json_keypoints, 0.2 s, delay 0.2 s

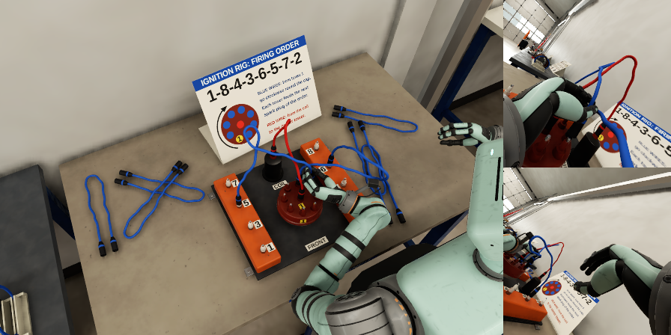R 361 -285 236, 51 71 -48, 24 42 87, 22, tips 12 22 104, 20 57 105, 5 57 105. L 458 74 194, 100 0 4, 1 -98 -22, 0, tips 17 -36 103, 19 -50 105, 5 -46 104. Base. Camera 5 449 1052, 52 -23 -83, -44 -90 -3
{"right": {"points": [299.8, -370.5, 294.0, 356.2, -294.1, 217.7, 366.1, -276.3, 254.5], "thumb": [12.2, 22.1, 104.2], "index": [19.7, 56.8, 105.1], "middle": [5.2, 56.8, 104.7]}, "left": {"points": [338.4, 74.4, 189.2, 458.4, 64.2, 192.0, 458.3, 83.7, 196.4], "thumb": [17.5, -36.5, 102.6], "index": [19.4, -49.6, 104.8], "middle": [5.4, -46.3, 104.1]}, "base": [0.0, 0.0, 0.000]}

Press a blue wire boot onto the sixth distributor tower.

{"right": {"points": [300.0, -370.4, 294.0, 356.3, -294.1, 217.6, 366.3, -276.2, 254.4], "thumb": [12.1, 22.1, 104.3], "index": [19.7, 56.7, 105.1], "middle": [5.4, 57.4, 104.8]}, "left": {"points": [339.8, 75.5, 183.7, 459.7, 65.0, 186.5, 459.6, 85.0, 191.0], "thumb": [13.3, -38.5, 101.8], "index": [19.3, -46.2, 103.7], "middle": [5.4, -45.5, 103.1]}}
